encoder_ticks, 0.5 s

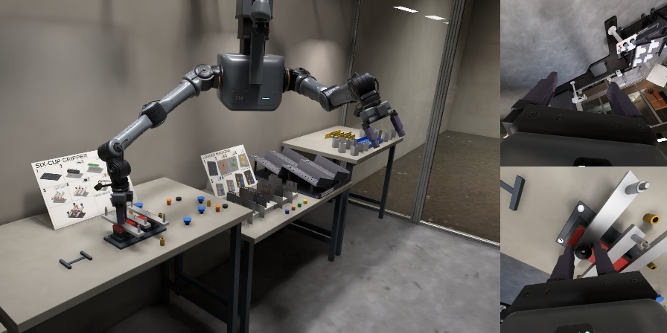R joints 46 48 -35 27 -71 -28 -35, 471 -614 948, 1 0 -100, -100 9 -1, 38. L joints 78 8 -22 37 -18 -87 21, 807 307 1357, 43 37 -83, -9 93 36, 94. Torso joints 631. Base. Camera 1965 -464 1658, -92 23 -31, 22 97 5
2567,2589,1653,2350,1245,1731,1652,38,2934,2140,1795,2471,1848,1054,2281,94,631,0,0,2048

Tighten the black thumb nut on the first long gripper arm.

2611,2604,1484,2359,1250,1852,1049,38,2935,2139,1795,2470,1849,1055,2281,94,631,0,0,2048
